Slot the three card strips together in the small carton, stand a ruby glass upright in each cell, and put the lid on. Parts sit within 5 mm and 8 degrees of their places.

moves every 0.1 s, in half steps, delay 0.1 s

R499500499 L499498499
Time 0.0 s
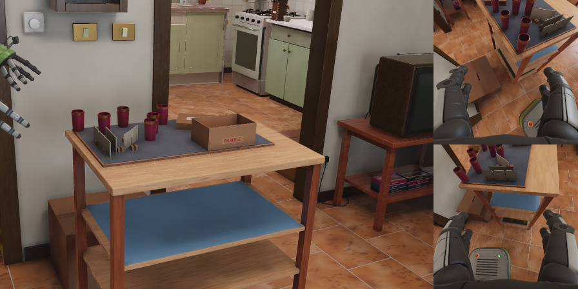C520 R364615599550567555566512426126t518426647i518574647m482574647r482426647e283582622 L335615721572570502500502400127t518574647i518426647m482426647r482574647e247594660

B502499497
B508498488
L501500499 B516495477
B524492465
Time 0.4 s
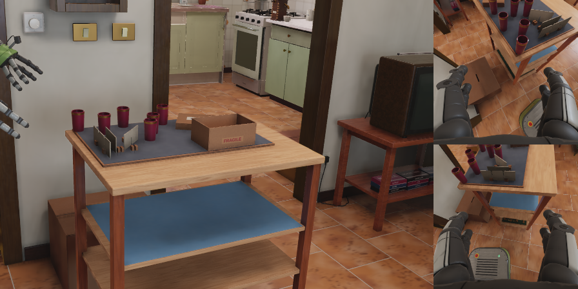C520 R365615597552566554564511424126t518426647i518574647m482574647r482426647e284582623 L338614720572569500498503400127t518574647i518426647m482426647r482574647e249594661

B531489455
B537487446
B542485438
B546483431
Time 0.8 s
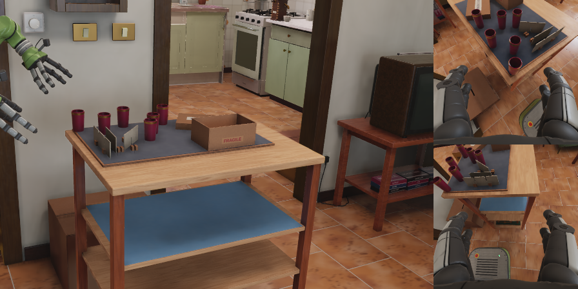C520 R376615589559567546553511416126t518426647i518574647m482574647r482426647e298582625 L368615714571570490483502401127t518574647i518426647m482426647r482574647e268594668

B549481427
B551480424
B552480423
R501500496 B551480423
